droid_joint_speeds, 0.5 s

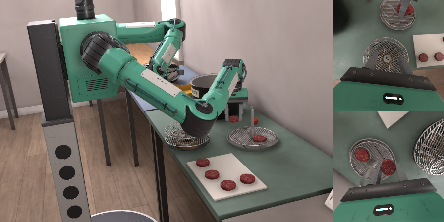R joints 50 40 -54 102 62 -103 -17, 573 -231 116, -1 -1 -100, -92 40 0, 42. L joints 89 -9 -111 116 49 -88 -62, 390 -154 148, 55 -13 -82, -24 -97 -1, 60. Torso joints 689. Base. Camera -40 -1515 677, 23 91 -34, 96 -28 -8

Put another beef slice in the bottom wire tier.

[0.18, -0.32, -0.09, -0.55, -0.09, 0.09, -0.19, 0.64, 0.00, -0.01, 0.00, 0.00, 0.01, -0.01, 0.00, 0.45, -0.002, 0.000, 0.000, 0.000]
